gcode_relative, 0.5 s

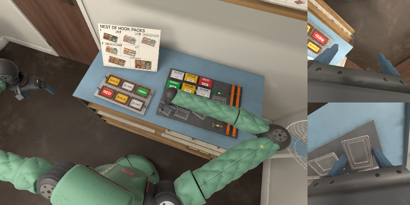R 581 -198 32, 0 0 -100, 33 94 0, 76. L 445 470 291, 0 0 -100, -34 94 0, 110. Base. Camera 214 -148 1000, 37 5 -93, 17 -99 2

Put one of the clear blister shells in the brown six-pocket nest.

T1 G91 G1 X0.0 Y-0.1 Z-0.4 A0.0 B0.0 C0.0 S57.9
